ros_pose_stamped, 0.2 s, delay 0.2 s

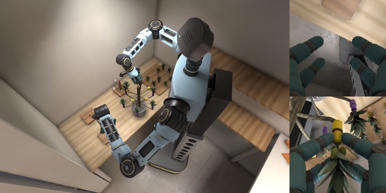R 360 -128 327, -38 -19 -91, 45 -89 0, 7, tips 19 -12 130, 19 11 131, -19 5 128, -19 -6 128. L 430 245 244, 0 0 -100, 0 -100 0, 39, tips 19 28 131, 19 -28 131, -19 -28 131, -19 28 131. Base. Camera 101 551 1201, 17 -53 -83, -95 -31 1
right_pose: {position: {x: 0.3599, y: -0.1279, z: 0.3269}, orientation: {x: 0.950, y: 0.226, z: -0.210, w: 0.050}}
right_gripper: {position: 0.0069}
right_thumb: {thumb_x: 0.0186, thumb_y: -0.0118, thumb_z: 0.1301}
right_index: {index_x: 0.0186, index_y: 0.0114, index_z: 0.1306}
right_middle: {middle_x: -0.0186, middle_y: 0.0053, middle_z: 0.1285}
right_ring: {ring_x: -0.0186, ring_y: -0.0058, ring_z: 0.1284}
left_pose: {position: {x: 0.4304, y: 0.2447, z: 0.2440}, orientation: {x: 1.000, y: 0.000, z: -0.001, w: 0.000}}
left_gripper: {position: 0.0388}
left_thumb: {thumb_x: 0.0186, thumb_y: 0.0275, thumb_z: 0.1312}
left_index: {index_x: 0.0186, index_y: -0.0275, index_z: 0.1309}
left_middle: {middle_x: -0.0186, middle_y: -0.0275, middle_z: 0.1309}
left_ring: {ring_x: -0.0186, ring_y: 0.0277, ring_z: 0.1312}
base: {forward: 0.0000, left: 0.0000, turn_left: 0.000}

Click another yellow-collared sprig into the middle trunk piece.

right_pose: {position: {x: 0.3598, y: -0.1276, z: 0.3204}, orientation: {x: 0.950, y: 0.226, z: -0.209, w: 0.050}}
right_gripper: {position: 0.0000}
right_thumb: {thumb_x: 0.0184, thumb_y: 0.0035, thumb_z: 0.1228}
right_index: {index_x: 0.0196, index_y: -0.0141, index_z: 0.1164}
right_middle: {middle_x: -0.0186, middle_y: -0.0132, middle_z: 0.1175}
right_ring: {ring_x: -0.0186, ring_y: 0.0127, ring_z: 0.1174}
left_gripper: {position: 0.0391}
left_thumb: {thumb_x: 0.0186, thumb_y: 0.0279, thumb_z: 0.1313}
left_index: {index_x: 0.0186, index_y: -0.0277, index_z: 0.1317}
left_middle: {middle_x: -0.0186, middle_y: -0.0277, middle_z: 0.1317}
left_ring: {ring_x: -0.0186, ring_y: 0.0276, ring_z: 0.1315}
